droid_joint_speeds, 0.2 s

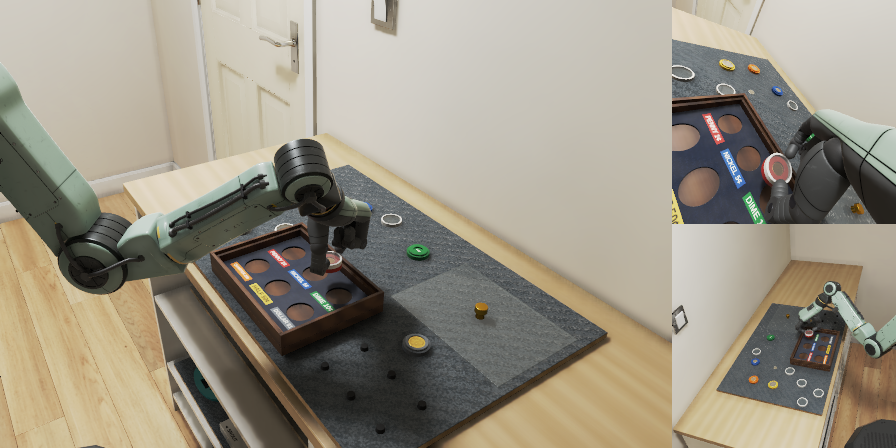R joints 46 20 102 33 -102 -51, 530 -291 88, 0 -1 -100, 95 32 0, 22, tips 22 28 129, 23 83 131, 8 54 77, -14 51 68. Torso joints 620. Base. Camera -34 -903 674, 58 62 -52, 74 -67 1

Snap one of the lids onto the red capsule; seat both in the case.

[-0.35, -0.14, 0.16, 0.11, -0.14, -0.17, 0.94, 0.000, 0.000, 0.000, 0.000, 0.000, 0.000, 0.000, -0.001, 0.005, 0.000, 0.000, 0.000, 0.000, 0.000, 0.000, 0.00]
